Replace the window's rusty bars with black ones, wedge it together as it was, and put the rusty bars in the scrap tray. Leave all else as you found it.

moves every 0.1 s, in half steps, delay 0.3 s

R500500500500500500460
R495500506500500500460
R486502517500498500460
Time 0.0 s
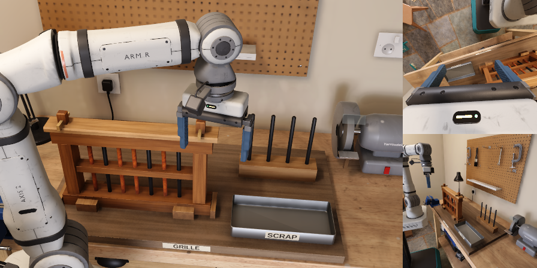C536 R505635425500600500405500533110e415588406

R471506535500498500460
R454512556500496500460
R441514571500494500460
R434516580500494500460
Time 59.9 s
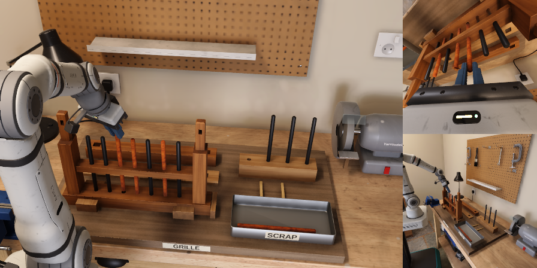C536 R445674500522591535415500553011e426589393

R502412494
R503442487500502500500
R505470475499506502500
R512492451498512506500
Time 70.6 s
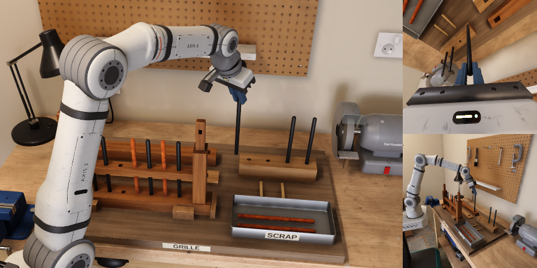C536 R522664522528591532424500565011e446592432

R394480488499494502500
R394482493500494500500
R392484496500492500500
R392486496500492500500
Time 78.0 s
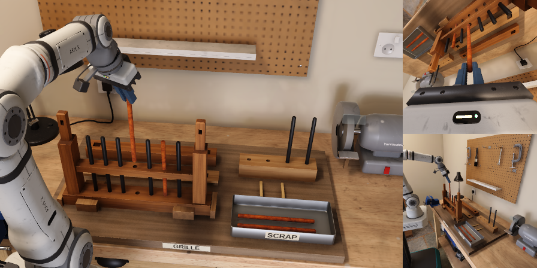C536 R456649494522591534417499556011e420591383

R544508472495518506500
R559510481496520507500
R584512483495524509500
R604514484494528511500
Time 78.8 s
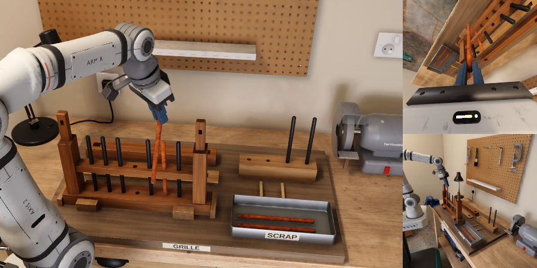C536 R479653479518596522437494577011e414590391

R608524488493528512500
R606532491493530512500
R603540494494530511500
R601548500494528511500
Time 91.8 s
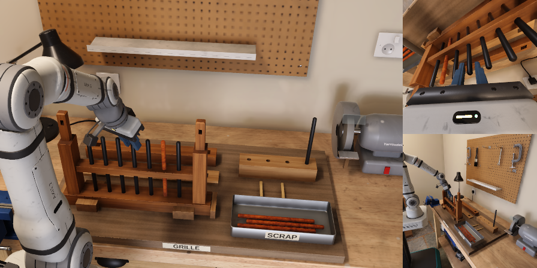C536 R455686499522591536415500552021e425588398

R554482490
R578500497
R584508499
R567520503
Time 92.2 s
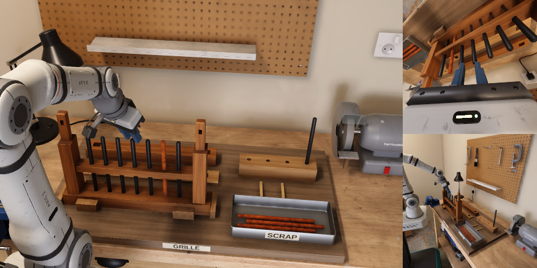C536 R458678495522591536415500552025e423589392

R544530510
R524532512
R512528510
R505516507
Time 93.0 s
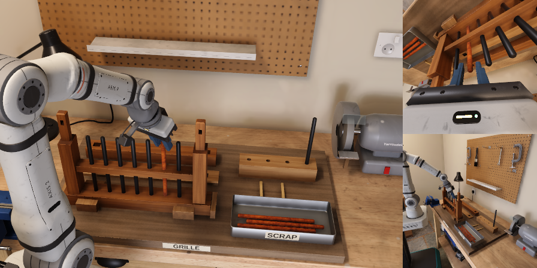C536 R476686497522591536415500552025e425588405

hold
hold
hold
hold
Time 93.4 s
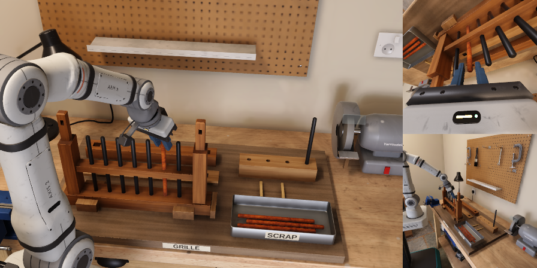C536 R475686497522591536415500552014e425588405

hold
R500494500
R500480500
R500456500
R498432499
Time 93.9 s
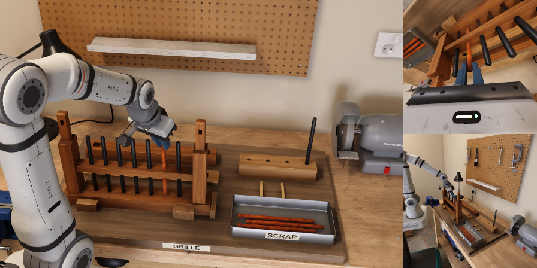C536 R475686497522591536415500552011e425588405

R498408499
R500394500
R501394498
R503402497
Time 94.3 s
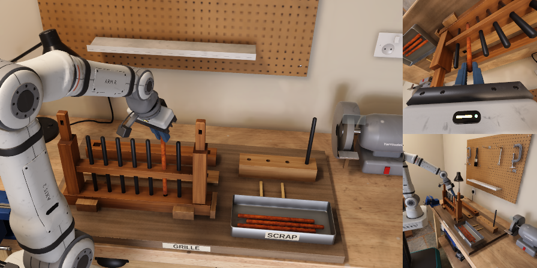C536 R475677497522591536415500552011e423588401

R502424491500502500500
R503454484500504500500
R506480471500508503500
R510494454498514506500
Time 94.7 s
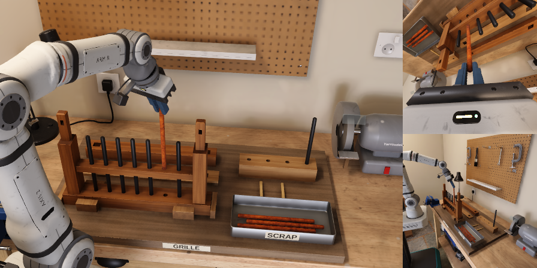C536 R476653497522591535415500552011e419589394

R519502443496518507500
R530508439495520509500
R538510451494520508500
R541510466494520508500
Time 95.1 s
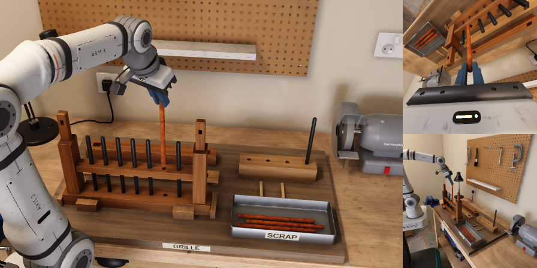C536 R477649489522592533419498559011e415590391

R556514476495522509500
R582518479494528511500
R602522480493532512500
R608526483493532512500
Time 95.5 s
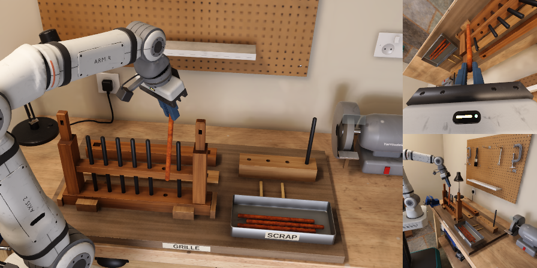C536 R484651480520594527428496569011e414590393

R604530487493530512500
R599534493493530512500
R596540504493532512500
R592546511494532513500
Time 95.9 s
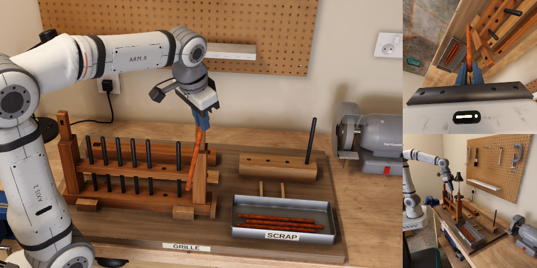C536 R504656475516597518445493584011e423588406

R590552517494532513500
R586558522493532512500
R584562527493532512500
R582562529494532513500
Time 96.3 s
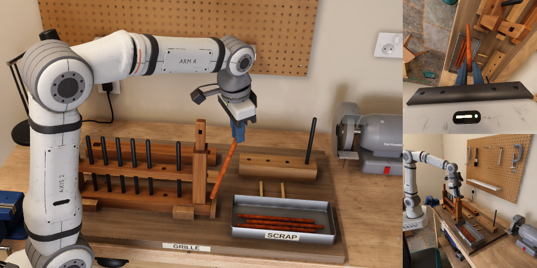C536 R527666476508599510470493595011e448591423

R578558525494530513500
R569550523494526511500
R550538518496522507500
R530526511498516506500
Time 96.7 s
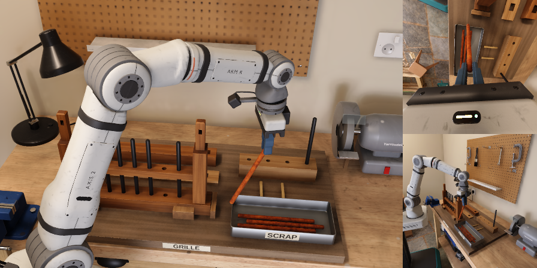C536 R545679481499600503495497600011e470601435

R519528505499510504500
R516542506
R524554502
R541554497
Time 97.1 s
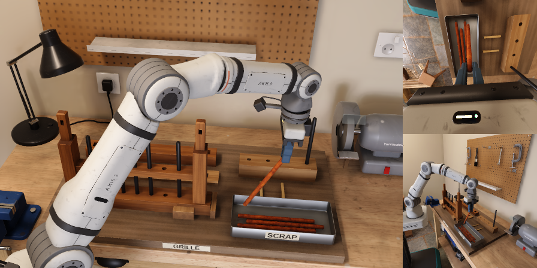C536 R555687485494600501509500600011e481609440

R559558494
R570572493
R573582493
R568588493
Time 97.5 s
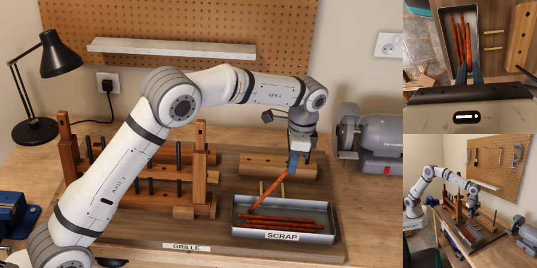C536 R563698485493600501510500599012e489617443

R556596495
R545600496
R531592497
R518572497
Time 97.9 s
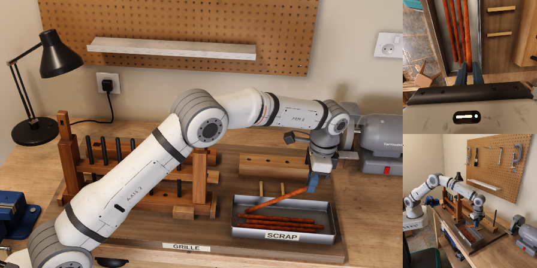C536 R576713483492600501510500599011e500629445

R510552498
R506536499
R503520500
R500508500
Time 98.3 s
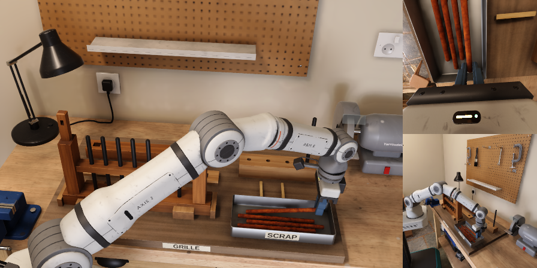C536 R583733483492600501510500599012e508642447

hold
hold
hold
hold
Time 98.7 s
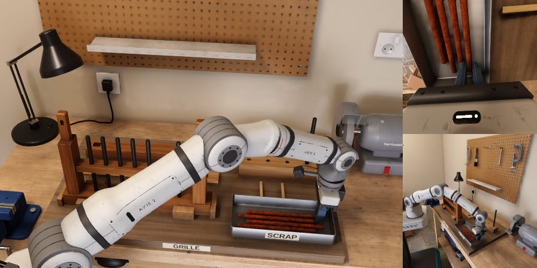C536 R584738482493600501510500599011e509645447

R500498500498500499510
R500498500498500499507
hold
hold
R500498500
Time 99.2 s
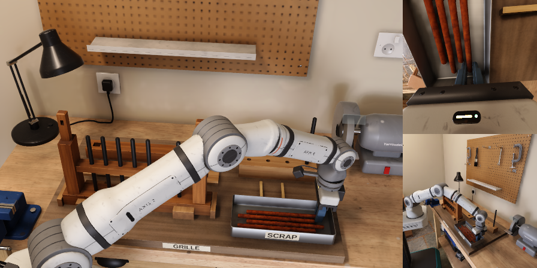C536 R584738482493600500510500599019e509645447

R500486500
R500470500
R500452500
R500442500501498498512
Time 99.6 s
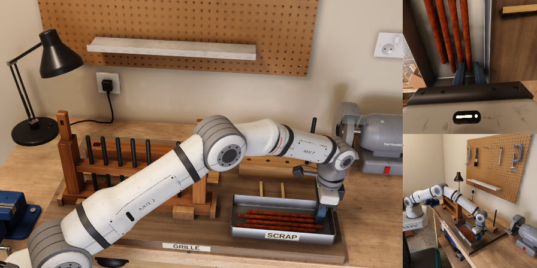C536 R584737483493600500510501599018e509644447

R501432506502492494500
R498426512503484490500
R498412522504476485500
R497400526504472483500
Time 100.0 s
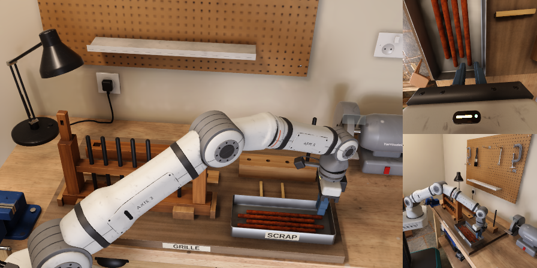C536 R584728483494600501510500600018e507640447

R497396532505468481500
R499402536507468479500
R498414540507470479500
R497428544505472481500
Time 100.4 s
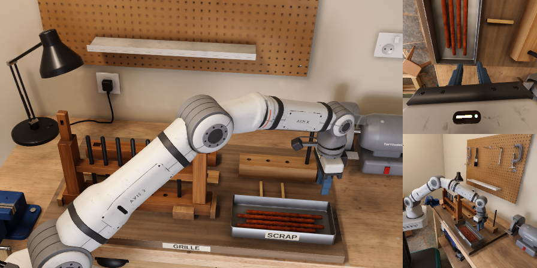C536 R583707488506600504490497599030e498627446

R497440554506474484500
R495450566506474484500
R494464586505472481500
R493478600507470479500
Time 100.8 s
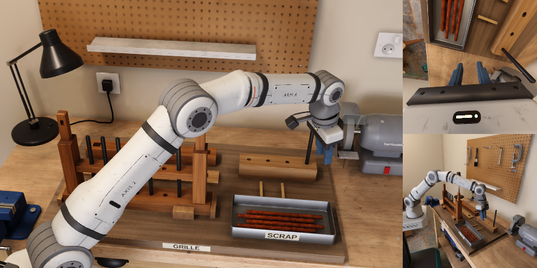C536 R583691495518598510470496595030e492621446

R495492597507472482500
R495500581504478485500
R498504556503484490500
R501508537504488493500
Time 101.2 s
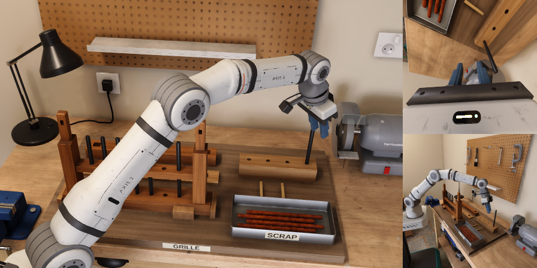C536 R582683516529594520448498585030e488622453

R507522529
R511534527
R513538521
R511528512
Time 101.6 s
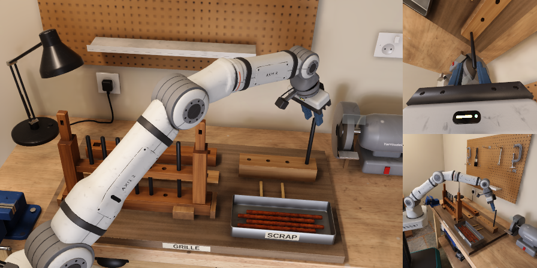C536 R582684527533591526438500579030e489626458

R505514504
hold
hold
hold
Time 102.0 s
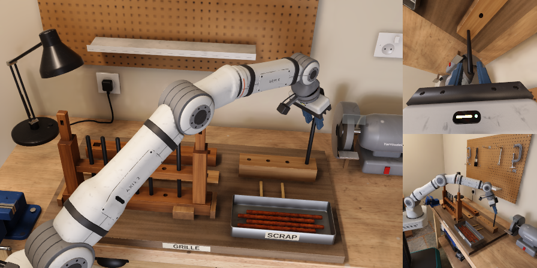C536 R585691531533591526438500579030e492631460

hold
hold
R500500500500500500470
hold
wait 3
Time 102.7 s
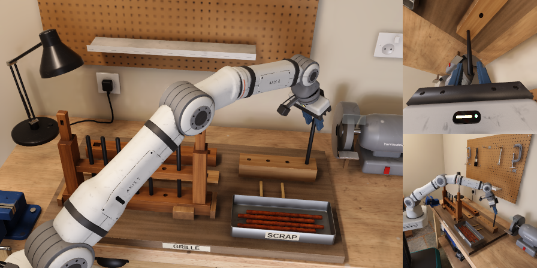C536 R585691531533591526438500579030e492631460

hold
hold
hold
R500492500
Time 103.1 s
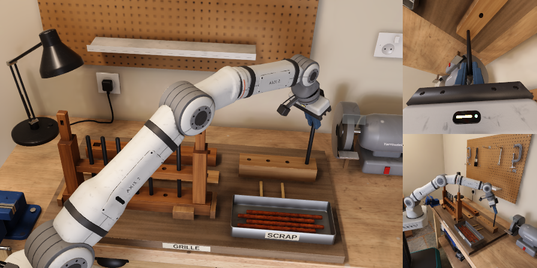C536 R585691531533591526438500579011e492631460

R500480500
R498456499
R498432499
R493424496
R484436494
R469454493501498498500
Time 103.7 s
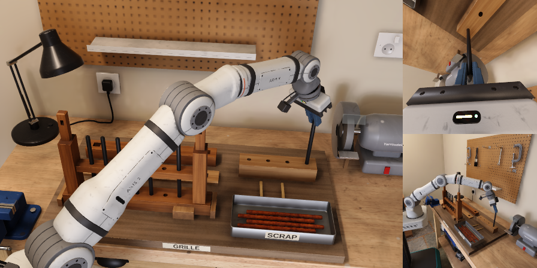C536 R585687531533591526438500579011e492631460

R454472490501494498500
R432480485500492500500
R410480480499492502500
R397478477499490502500
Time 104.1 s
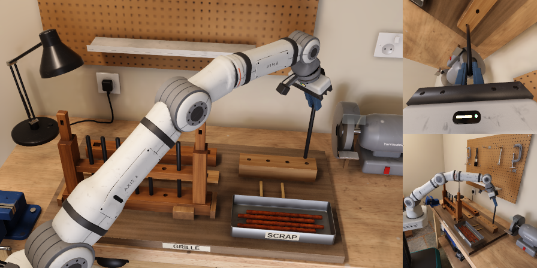C536 R581674531533591526438500578011e489626458

R391478475500488500500
R393480476500490500500
R391478478499490502500
R391478478499488502500
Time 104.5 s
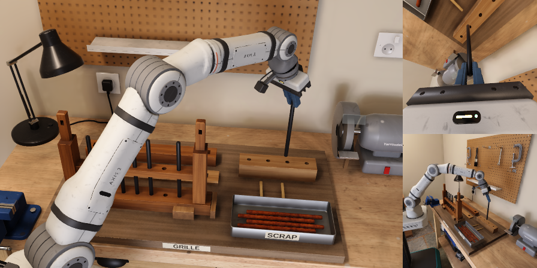C536 R563670527531591528433500574011e474610451

R393478476499488502500
R393478476499490502500
R393478476500488500500
R391478478500488500500
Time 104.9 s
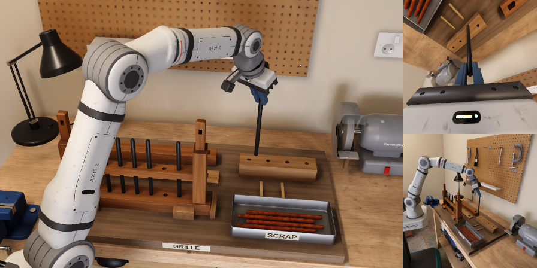C536 R536665522529591531426500567011e453595437

R391476478499490502500
R393474482499490502500
R392472483500490500500
R394472478502490501500
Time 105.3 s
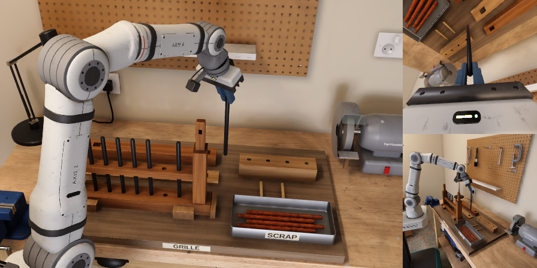C536 R516661517527591533421501562011e442591428

R396474469500488503500
R410484455499490502500
R434494435
R457500433
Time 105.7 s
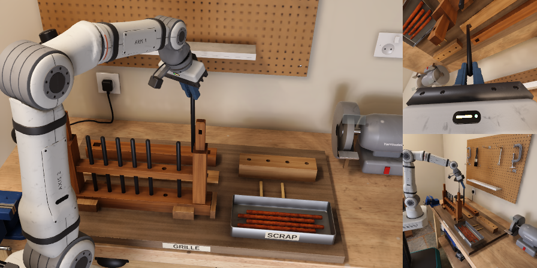C536 R489655512523591535417500555011e428588411

R477502450
R490504474
hold
hold
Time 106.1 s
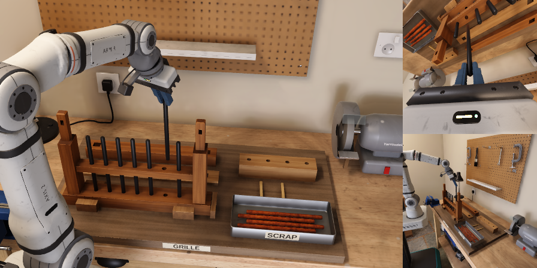C536 R476655500522591536415500552011e421588397

hold
R500506500
R500514500
R500522500
R500526500
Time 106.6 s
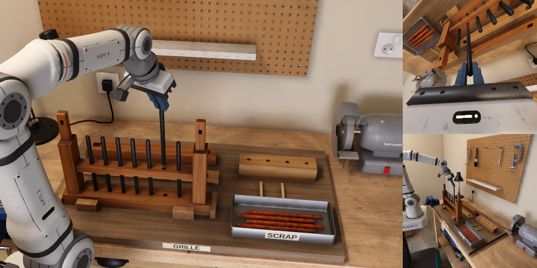C536 R476655498522591535415500552011e420589396

R500540500
R500556500
R500572500
R500580500
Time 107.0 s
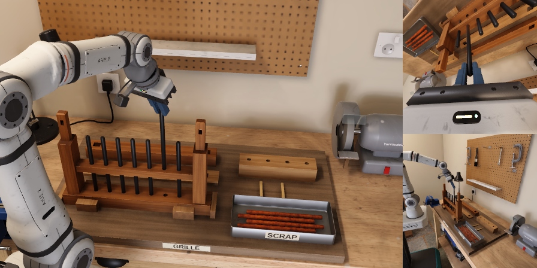C536 R476661498522591535415500552011e421588397

R500570500
R500554500
R500542497
R500534497
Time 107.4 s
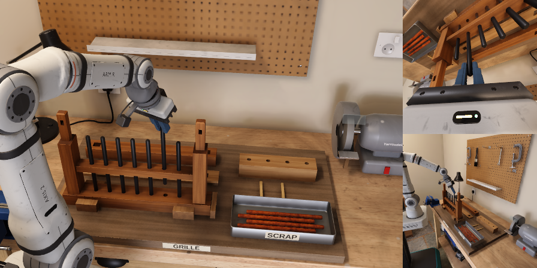C536 R476677498522591535415500552011e423588402

R500526500
R500522500
R500512500
hold
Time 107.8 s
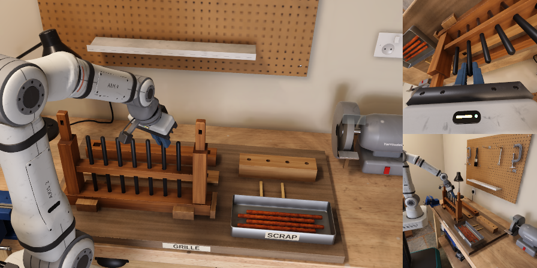C536 R476686498522591535415500552011e425588406

hold
R500500500500500500510
hold
hold
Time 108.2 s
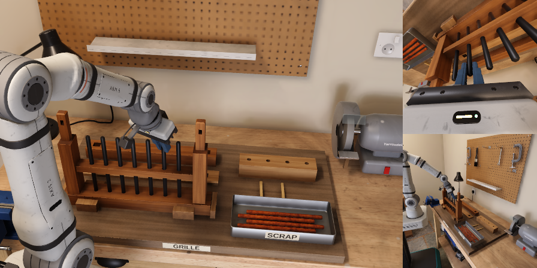C536 R476688498522591535415500552011e426588407

hold
R498494499
R497482495
R493462489
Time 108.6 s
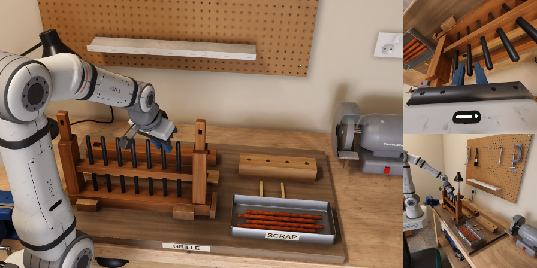C536 R476688498522591535415500552021e426588407

R490440484
R488436490
R489452501500502500500
R490474518499506502540
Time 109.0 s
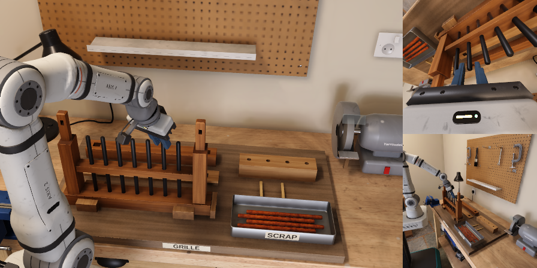C536 R475683496522591535415500552021e424588403

R490488528498512506540
R486496543496520507540
R481500564495526509540
R477504582495530512539
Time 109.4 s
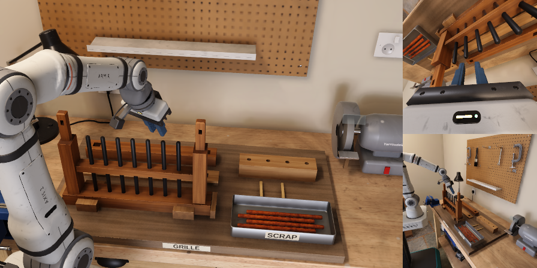C536 R472673497522591534417500555021e422588398

R473506592494532513500
R473506592494534513500
R473510589494534513500
R477518582494534513500
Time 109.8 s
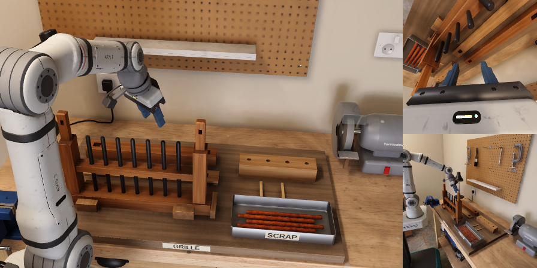C536 R467674515521595525432496573058e429588417

R480526572494534513500
R483540564495534512500
R487552559495534512500
R491566552494532513500
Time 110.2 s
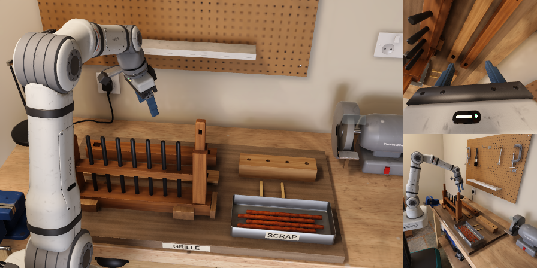C536 R463676531518597516451495587070e432591433

R496580543494532513500
R498588534494534513500
R499592530495534512500
R500586526495532512500
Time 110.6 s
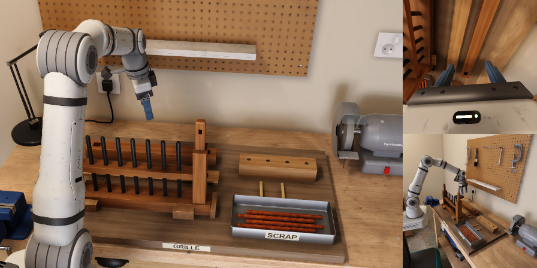C536 R461689543511599507475496597070e435598452

R501574521495528512500
R500554516496522507500
R499538507498516506500
R499538504
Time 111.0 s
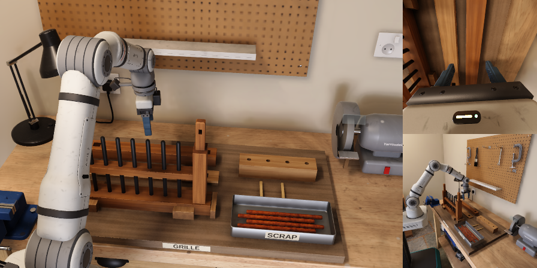C536 R461710550502600501503499600070e440609470

R501552506
R501558506500500500500
R500546503
R500524500
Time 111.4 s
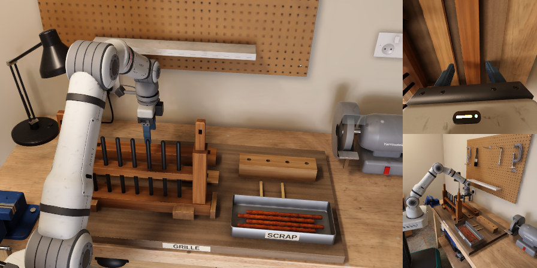C536 R460718551500600499510501599070e441612474

R501508498
R500502500
hold
hold
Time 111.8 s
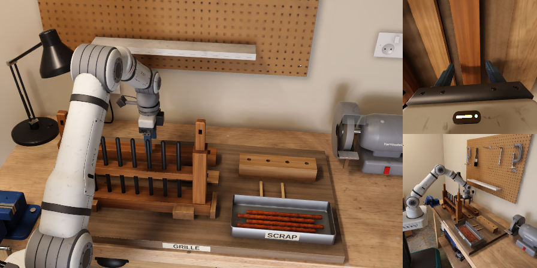C536 R461726552500600499510501599070e442616478

R500510500
R500524500
R498538499
R498544499
